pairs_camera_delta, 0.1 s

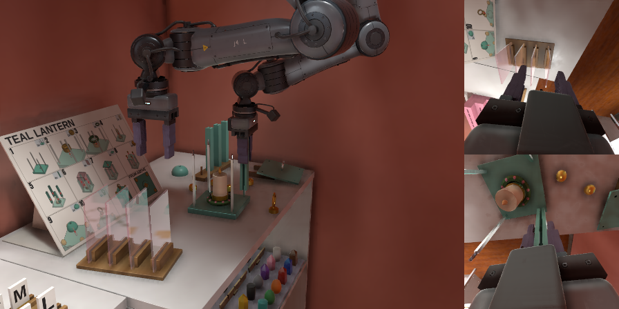R 36 9 1272, 0 96 29, 33 -28 90, 23. L -165 -9 962, 0 95 30, 95 10 -30, 56. Base. Camera 522, 0 -96 -30

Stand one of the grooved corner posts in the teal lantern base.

R: position x=-1 y=+18 z=+6 rotation rx=-0.1 ry=+0.0 rz=+0.0 grip=-13 | L: position x=+0 y=+0 z=+0 rotation rx=+0.0 ry=+0.0 rz=+0.0 | base forward=+0 left=+0 turn_left=+0.0
